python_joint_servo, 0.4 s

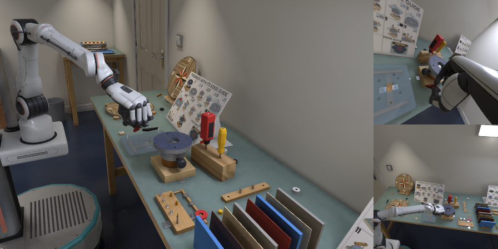R joints 59 5 101 8 37 -34, 433 -507 971, 7 -7 -99, 70 -71 10, 0, tips 24 49 155, 26 79 157, 9 62 99, -14 58 89, -30 57 80. Torso joints 360. Base. Camera 141 -1448 1434, 44 80 -41, 89 -46 4
arm.servo_j([1.028, 0.094, 1.770, 0.134, 0.653, -0.597])
arm.gripper.move(0.000)
arm.move_thumb(0.024, 0.049, 0.155)
arm.move_index(0.026, 0.079, 0.157)
arm.move_middle(0.009, 0.062, 0.099)
arm.move_ring(-0.014, 0.058, 0.089)
arm.move_little(-0.030, 0.057, 0.080)
torso.move(0.360)
base.move(0.000, 0.000, 0.000)

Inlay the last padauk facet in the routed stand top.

arm.servo_j([0.839, -0.132, 2.012, -0.115, 0.612, -0.208])
arm.move_thumb(0.025, 0.052, 0.154)
arm.move_index(0.026, 0.077, 0.156)
arm.move_middle(0.009, 0.062, 0.100)
